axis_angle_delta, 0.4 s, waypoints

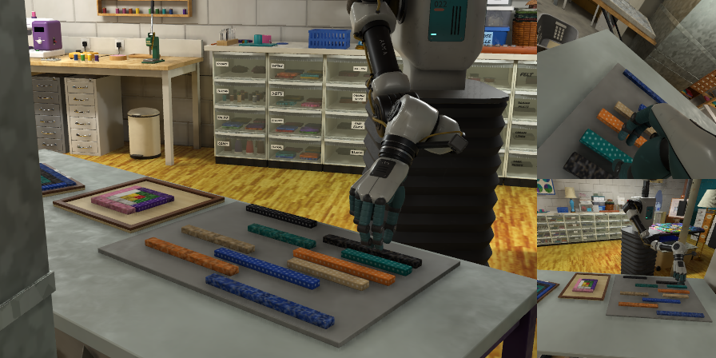R 626 -224 897, 2 -2 -100, 77 -64 3, 26, tips 15 26 124, 24 67 126, 6 67 125, -10 40 66, -21 39 60. Base. Camera 1731 -415 1316, -96 0 -27, 0 100 0

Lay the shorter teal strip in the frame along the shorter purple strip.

position: 0.0 -0.3 -0.1; rotation: 0.99 -0.09 0.10 0.3; gripper: 2.5; thumb: -0.1 0.1 0.0; index: 0.0 0.0 0.0; middle: 0.0 0.0 0.0; ring: 0.0 0.0 0.0; little: 0.0 0.0 0.0
base: 0.0 -0.1 -0.1
